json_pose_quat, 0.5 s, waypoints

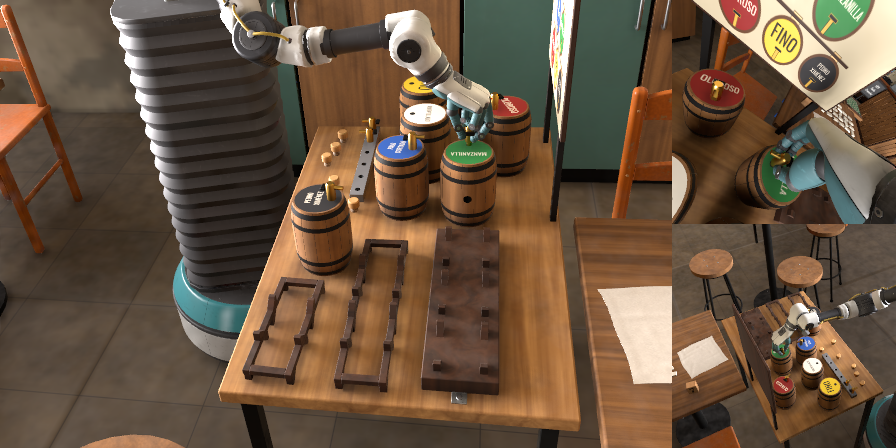R 528 -572 178, 0 1 -100, 96 -27 0, 7, tips 15 35 124, 25 58 126, 6 57 125, -10 43 56, -22 42 51. Base. Camera 235 -1785 918, 1 80 -60, 99 -8 -10
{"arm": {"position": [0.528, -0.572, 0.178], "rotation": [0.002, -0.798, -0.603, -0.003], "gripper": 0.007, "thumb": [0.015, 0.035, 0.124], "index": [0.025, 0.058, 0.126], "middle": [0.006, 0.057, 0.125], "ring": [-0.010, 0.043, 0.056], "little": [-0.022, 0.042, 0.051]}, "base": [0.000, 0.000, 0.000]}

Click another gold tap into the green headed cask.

{"arm": {"position": [0.528, -0.572, 0.170], "rotation": [0.001, -0.798, -0.603, -0.003], "gripper": 0.000, "thumb": [0.016, 0.039, 0.123], "index": [0.024, 0.054, 0.125], "middle": [0.006, 0.056, 0.125], "little": [-0.021, 0.042, 0.051]}}
